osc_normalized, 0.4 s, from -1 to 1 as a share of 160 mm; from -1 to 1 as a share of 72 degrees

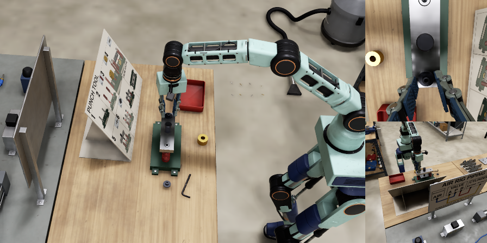R 676 -70 1046, 0 1 -100, 98 22 0, 32. Base. Camera 739 1086 2410, -6 -63 -77, -100 0 8

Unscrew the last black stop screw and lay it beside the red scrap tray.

[0.001, -0.001, -0.007, -0.006, 0.006, -0.643, 0.65, 0.000, 0.000, 0.000]
